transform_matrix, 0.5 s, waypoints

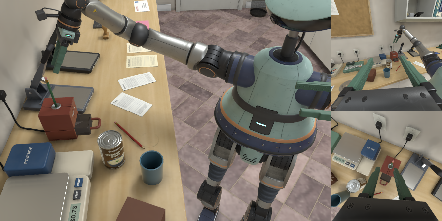R 369 -664 323, 41 -28 -87, -63 -77 -5, 40. L 315 67 430, 24 -97 -7, -97 -24 5, 80. Camera 879 0 847, -64 -33 -69, -45 89 0
right matrix: 0.659 -0.632 0.407 0.369 -0.570 -0.773 -0.278 -0.664 0.491 -0.048 -0.870 0.323; gripper: 0.040
left matrix: 0.064 -0.969 0.238 0.315 -0.055 -0.242 -0.969 0.067 0.996 0.049 -0.069 0.430; gripper: 0.080

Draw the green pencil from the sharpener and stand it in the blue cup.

right matrix: 0.674 -0.684 0.279 0.375 -0.625 -0.730 -0.277 -0.694 0.393 0.012 -0.919 0.296
left matrix: 0.064 -0.969 0.238 0.315 -0.056 -0.241 -0.969 0.067 0.996 0.049 -0.070 0.430
